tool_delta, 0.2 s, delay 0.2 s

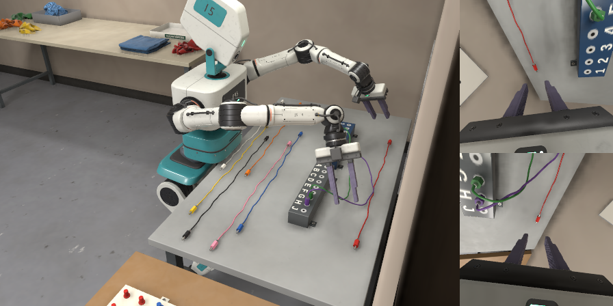R 336 778 991, 14 82 -55, 91 -32 -25, 45. L 618 778 1558, 52 83 22, -75 32 58, 46. Base. Camera 923, -1 52 85, 100 2 0

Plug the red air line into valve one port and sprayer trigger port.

R500521540501487468500 L495479542500487532500 B500500500
